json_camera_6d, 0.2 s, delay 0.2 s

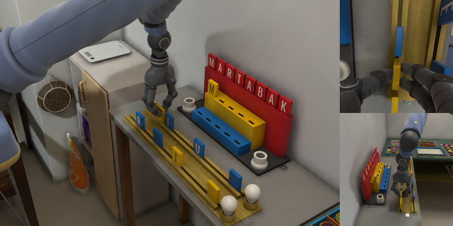R -34 -17 1456, 0 84 55, -85 29 -44, 9, tips 0 -17 177, 15 15 179, -15 14 179. Camera 841, 0 -84 -54
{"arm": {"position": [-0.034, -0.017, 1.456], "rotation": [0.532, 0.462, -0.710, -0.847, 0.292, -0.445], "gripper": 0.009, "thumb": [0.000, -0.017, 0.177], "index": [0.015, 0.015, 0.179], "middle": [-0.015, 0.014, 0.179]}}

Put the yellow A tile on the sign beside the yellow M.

{"arm": {"position": [-0.029, -0.059, 1.426], "rotation": [0.396, 0.499, -0.771, -0.918, 0.223, -0.327], "gripper": 0.000, "thumb": [0.000, -0.007, 0.173], "index": [0.015, 0.009, 0.176], "middle": [-0.015, 0.007, 0.176]}}
